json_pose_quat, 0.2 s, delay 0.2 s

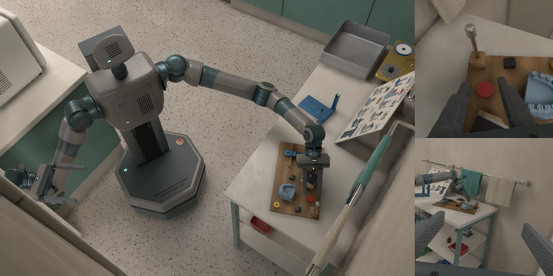R 392 -351 297, 56 82 -8, 83 -56 3, 128. L 823 473 65, 56 -34 -76, -52 -86 0, 47. Base. Camera 1214 -120 1551, -49 20 -85, 49 87 -8
{"right": {"position": [0.392, -0.351, 0.297], "rotation": [0.307, -0.645, -0.353, -0.604], "gripper": 0.128}, "left": {"position": [0.823, 0.473, 0.065], "rotation": [0.095, 0.903, -0.250, 0.336], "gripper": 0.047}, "base": [0.000, 0.000, 0.000]}

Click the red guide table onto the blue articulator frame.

{"right": {"position": [0.392, -0.350, 0.297], "rotation": [0.307, -0.645, -0.354, -0.604]}, "left": {"position": [0.834, 0.466, 0.029], "rotation": [0.094, 0.903, -0.250, 0.336]}}
